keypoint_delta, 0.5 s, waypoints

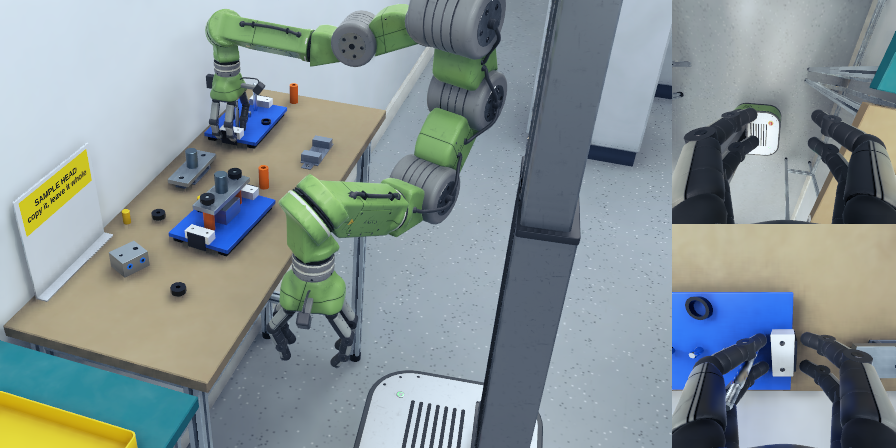R -233 918 1706, 0 100 0, -31 0 -95, 37, tips 18 -27 147, 18 27 147, -18 26 147, -18 -27 146. L -18 850 892, 0 100 0, -99 0 17, 60, tips 18 38 147, 18 -38 147, -18 -38 147, -18 38 147. Base. Camera 1836, 1 57 82, 100 -2 0

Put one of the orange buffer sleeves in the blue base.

R502418494502500504499500495t500500500i500500500m500500500r500500500 L500500500496500501505500499i500500500m500500500r500500500 B500500500
